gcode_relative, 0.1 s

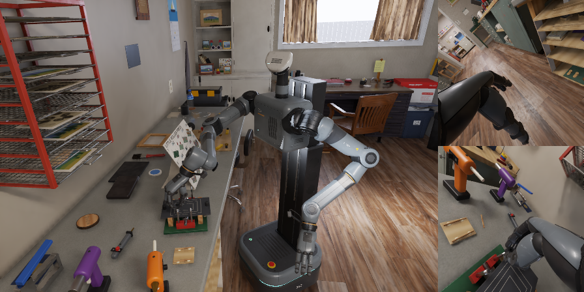R 672 141 883, 0 0 -100, 100 1 0, 8, tips 17 34 123, 25 58 124, 6 59 124, -14 43 56. L 240 435 634, 0 0 -100, -71 -70 0, 96, tips 17 13 122, 29 -106 123, 6 -107 125, -18 -107 121. Base. Camera 902 1078 1568, -38 -83 -41, -90 43 -4

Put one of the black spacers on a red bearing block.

T1 G91 G1 X0.1 Y0.0 Z-1.8 A0.0 B0.0 C0.0 S0.0
